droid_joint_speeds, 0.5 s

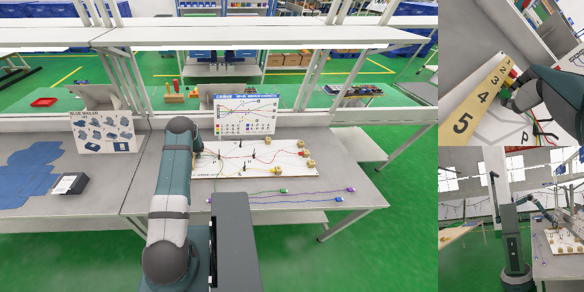R joints 92 63 87 -7 -3, 50 -645 869, -3 -1 -100, 0 -100 1, 7, tips 16 31 124, 16 61 125, 6 45 62. Torso joints 756. Base. Head -92 46. Camera -63 92 1709, -2 -70 -72, -100 3 0

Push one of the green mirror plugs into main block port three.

[-0.02, -0.01, 0.03, -0.02, 0.00, 1.00, 0.000, 0.000, 0.000, 0.000, 0.000, 0.000, 0.000, 0.000, 0.000, 0.000, 0.000, 0.000, 0.000, 0.00, 0.00]
